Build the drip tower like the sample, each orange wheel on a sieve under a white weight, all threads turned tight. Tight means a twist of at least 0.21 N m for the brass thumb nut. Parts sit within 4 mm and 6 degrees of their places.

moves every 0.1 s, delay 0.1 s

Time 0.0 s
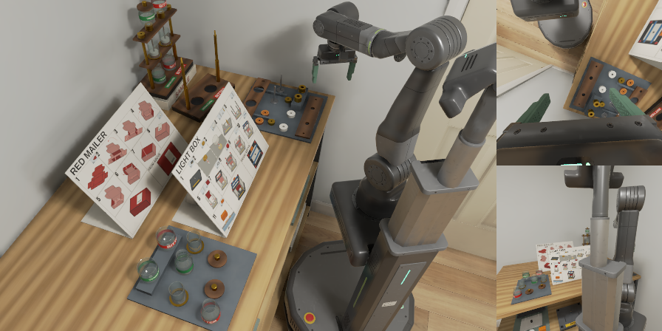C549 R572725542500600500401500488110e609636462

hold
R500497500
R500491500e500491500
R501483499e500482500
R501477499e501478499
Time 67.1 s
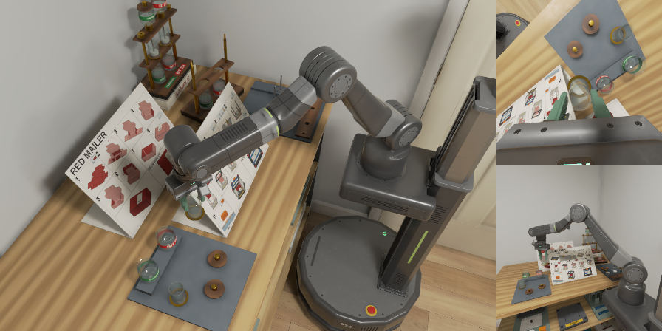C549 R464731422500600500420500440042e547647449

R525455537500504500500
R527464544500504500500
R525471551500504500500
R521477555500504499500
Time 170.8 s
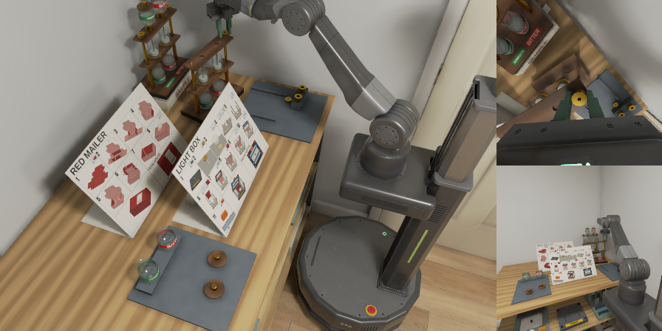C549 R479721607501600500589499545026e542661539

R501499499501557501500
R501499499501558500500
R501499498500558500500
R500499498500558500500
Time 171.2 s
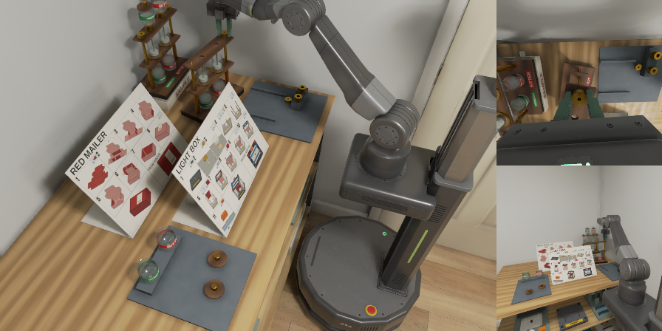C549 R479721607501600500592500460026e542661539

R500499499501558500500
R500499499501558501500
R500499499501558501500
R500499499500558500500
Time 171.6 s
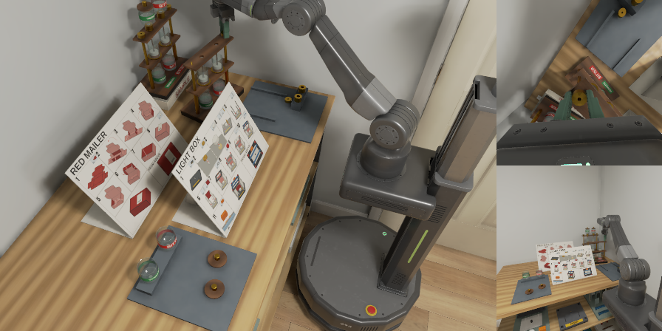C549 R479721606501600500527500404026e542661539

R500499499500558500500
R500499499501558501500
R501499499501558501500
R501499499501558500500
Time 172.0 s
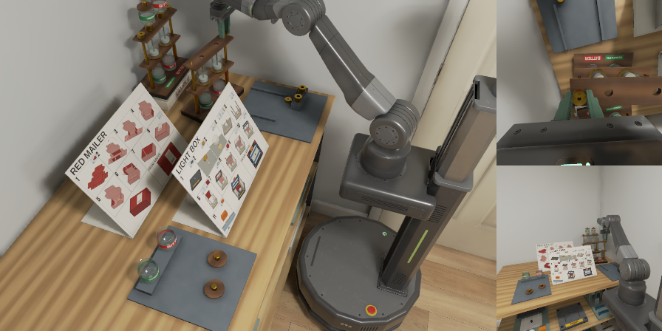C549 R479721606500600500442500418026e542661539

R501499499501559500500
R501499499501559500500
R501499499501558500500
R501499499501558500500
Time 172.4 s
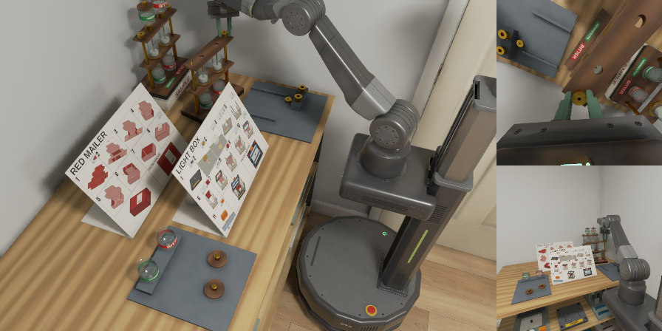C549 R479721606501600500400501494026e542661539

R501499499501558500500
R501499499501558500500
R501499499501558500500
R501499499501558500500
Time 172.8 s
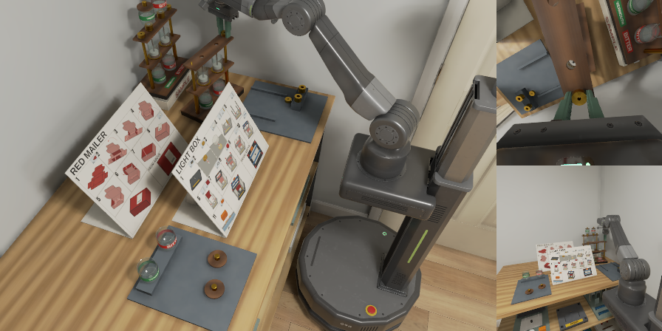C549 R479722606501600500432501574026e542661539

R501499499501558500500
R501499499501554500510
R501499499501533500500
R501499499501507500500
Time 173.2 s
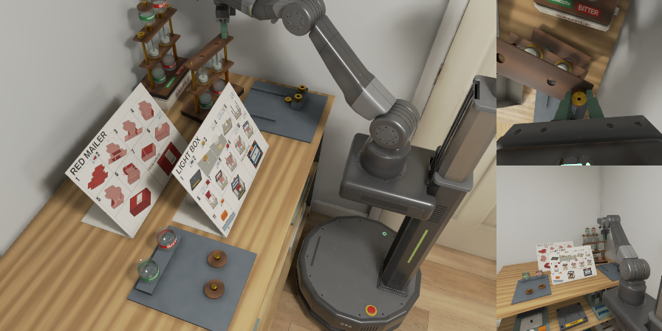C549 R479722606500600500507500600026e542661539

R501499499501477500500
R500499499501453500500
R500499499500443500500
R501500499500442499500
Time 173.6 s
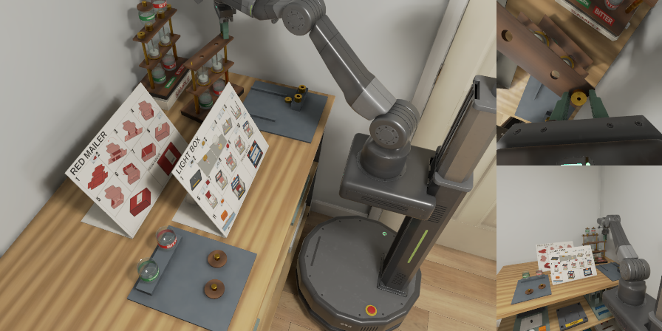C549 R479722607500600500464500593036e543661539

R501500499500442499500
R501499498500442500500
R501499498500442500500
R501498499500442500500
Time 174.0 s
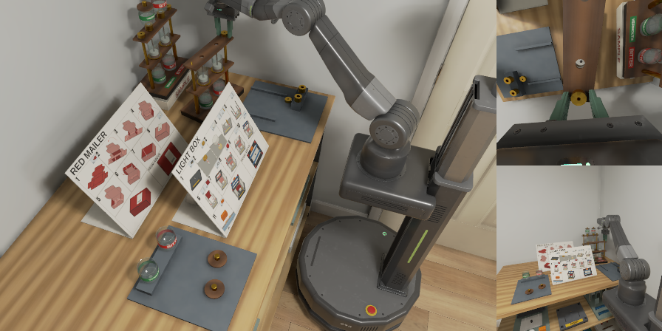C549 R479722607500600501409500541036e542661539

R501499499500442500500
R501499499500443499500
R501499499500443499500
R500499498499442500500
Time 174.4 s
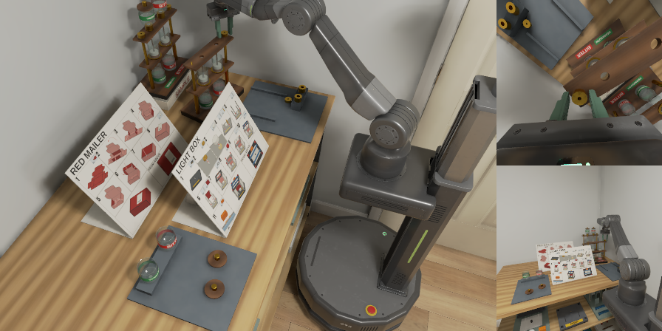C549 R479722607501600501416501446036e543661539

R501499498499442500500
R501499499500442500500
R501499499500442500500
R501499499500442500500
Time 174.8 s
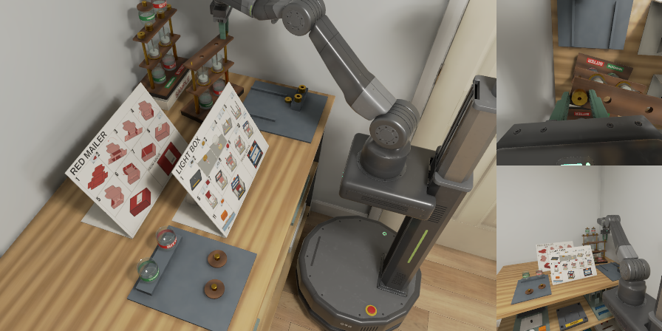C549 R479722607500600500489500401036e542661539

R501499499500442500500
R501499498500442500500
R501499498500442500500
R501499499500442500500
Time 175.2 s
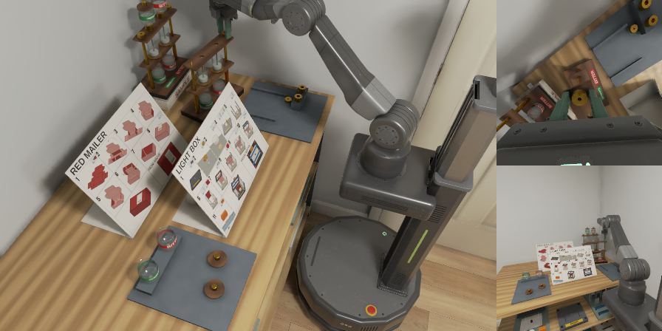C549 R479722607500600500571500429036e542661539

R501499499500443500500
R501499499500443500500
R500499498500442500500
R500499498500446500485
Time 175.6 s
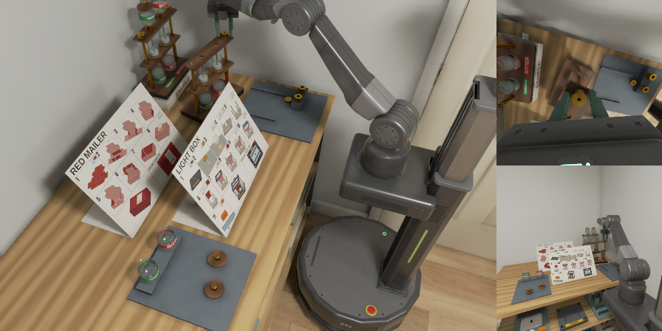C549 R479722607501600500600499510036e542661539

R501499499500466500500
R501499499500488500500
R501499499
hold
